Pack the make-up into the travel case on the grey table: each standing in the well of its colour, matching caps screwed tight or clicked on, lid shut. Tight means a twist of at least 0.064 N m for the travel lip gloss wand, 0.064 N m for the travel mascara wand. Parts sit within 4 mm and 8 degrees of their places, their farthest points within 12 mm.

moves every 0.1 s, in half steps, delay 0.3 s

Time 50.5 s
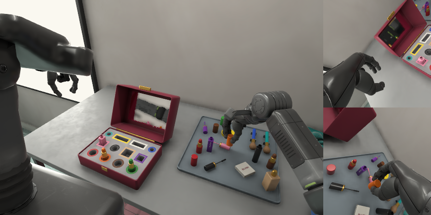C532 R558615382500600500476500597015t515531624i524559626m506563625r490540558l479540553e580593287 L411585410500600500428500430032t515477625i524429625m506430625r490460566l478461560e334578363

R391488488
R391486488500498502500
R387486488500498502500r499501499
R389488486e475490563
R391488488500496500500
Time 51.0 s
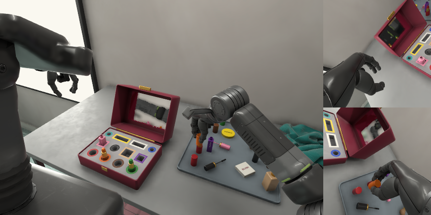C532 R529612379501600500474500597015t515531624i524559626m506563625r490541557l478542551e578592294 L411585410500600500428500430032t515477625i524429625m506430625r490460566l478461560e334578363

R389486488
R391486488
R391486486500498502500
R391488486500496502500
R391486488500496500500
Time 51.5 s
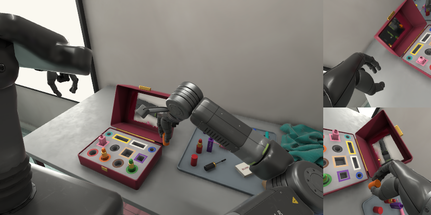C532 R500609376500600500472500596015t515531624i524559626m506563625r490542556l478542551e571590312 L411585410500600500428500430032t515477625i524429625m506430625r490460566l478461560e334578363

R389486486e422472578
R391486488500498500500e420470570
R399488487e419474560
R409490487500498502500e422478550
R423492490
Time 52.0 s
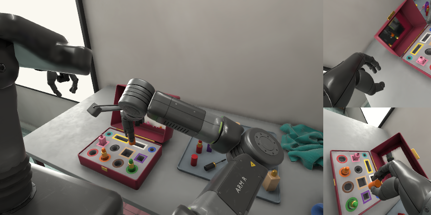C532 R471606373500600500470500595015t515531624i524559626m506563625r490542556l478542551e554586332 L411585410500600500428500430032t515477625i524429625m506430625r490460566l478461560e334578363

R446498493
R468508494502498500500
R488512495
R498506496
hold
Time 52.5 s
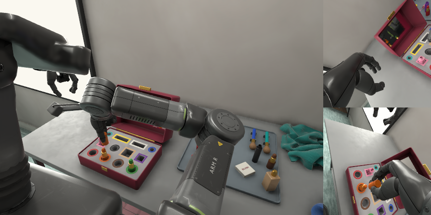C532 R451605371500600500469500595014t515531624i524558626m506563625r490542556l478542551e536580344 L411585410501600500428501430032t515477625i524429625m506430625r490460566l478461560e334578363

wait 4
R504498498
hold
hold
hold
R500504494500500502500
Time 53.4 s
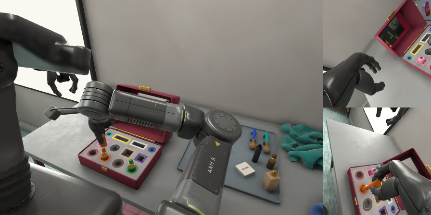C532 R450607371500600500468500595014t515531624i524558625m506563625r490542556l478542551e535581345 L411585410501600500428501430032t515477625i524429625m506430625r490460566l478461560e334578363

R498510492
R498514494500500502500
R500514498
R502514498
R502514498t502511497i498493497r500501499
R500518498
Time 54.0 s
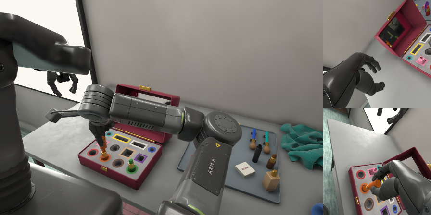C532 R450609370499600500468499595014t515531624i524558625m506563625r490542556l478542551e535583345 L411585410501600500428501430032t515477625i524429625m506430625r490460566l478461560e334578363

R500524498
R502526496
R502522496
R502512498
hold
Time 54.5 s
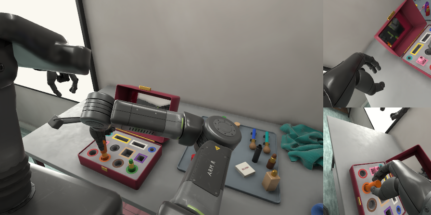C532 R450614370499600500468499595014t515531624i523558625m506563625r490543556l478542551e535586345 L411585410501600500428501430032t515477625i524429625m506430625r490460566l478461560e334578363

hold
hold
R500498498t500506499i500497499m500497499 Lt500494500i500503501m500504501
R500500498t499500500i500499500m500499500 L502498496500502502500
Rt500499500i500501500m500501500 L511502487500506502500t500494500i500505500m500505500
R502496498t500499500i500502500m500502500 L523508477500510500500t500495500i500507500m500506500
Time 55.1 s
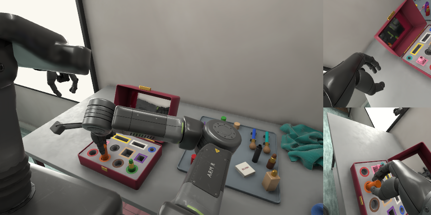C532 R450617370499600500468499595014t515531624i523558625m506563625r490543556l478542551e536588344 L411585410501600500428501430032t515477625i524430625m506430625r490460566l478461560e334578363

R502480498t501499500i500503500m500503500 L534516464500516500500t500495500i500506500m500506500
R502460498t501498500i500503500m500503500 L544520454500522500500t500495500i500506500m500506500
R502438496t500494500i500509500m500506500r500500503l501498502 L553526443500528500500t500495500i500507500m500506500
R506424498t500495500m500504500r500499503l501497503e498448500 L563532435500532500500t500495500i500506500m500506500
R528418499i500506500r500498507l500499504e523426485 L568534430500534500500t500495500i500507500m500506500
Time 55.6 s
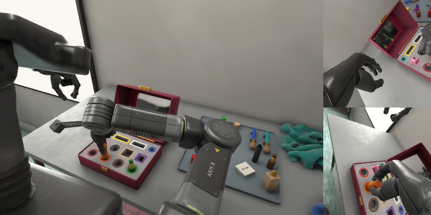C532 R450615370499600500468499595019t515529625i524561625m506565625r490543556l478542551e536588344 L416588405500600500422500437014t515468625i524438626m506439626r490460566l478461560e335579364

R556424501500502500500r500500504l500499503e548436469 L570536426500536498500t500495499i500507499m500506499
R588456501i500501500r500499503e574476454 L570536426500536498500t500495499
R606488502r500500502l501500502e585516444 L568534428500536500500i499503499m500502499r500500499
R616510504498502500500r500500502l501500502e591534435 L567534432500534500500t500493498i499503499m500503499r500500497l501500498
R616514504r500500502 L563530437500530500500t501489496i498505498m500505497
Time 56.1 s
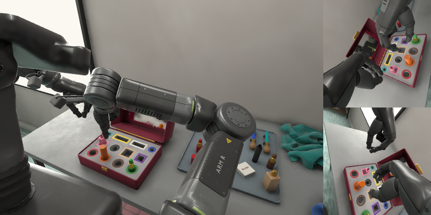C532 R457597371499600501469499595031t515524625i524569625m506570625r490541562l478539556e540574342 L432597388500600500407500462000t515460624i524448626m506448625r490460566l478461560e339581368

R612514502500502500500r500500502l500500502 L549528445498526500500t501493498i499504499m500503499r500500497l501499497
R612512502502502500500e566542422 L540522456500522500500t500498499i500502499m500501499r500500497
R612514502500504498500l500500502 L525522471500514500500r500500497l500500498
R614514504r500499501 L511520485t500497499r500499498l500500498
R614514504 L504512496
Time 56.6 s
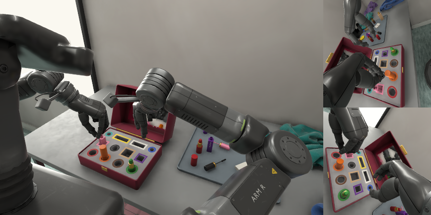C532 R487600372498600500470499595031t515523625i524569625m506570625r490541565l479539558e562581325 L448606373500600500401500489000t515458624i524449625m506450625r490460563l479460557e350584377

R612514504500502500500 L500504498500500498500i499502500
R614514504
R614512504500504498500
R610514502
R612514504e515502441
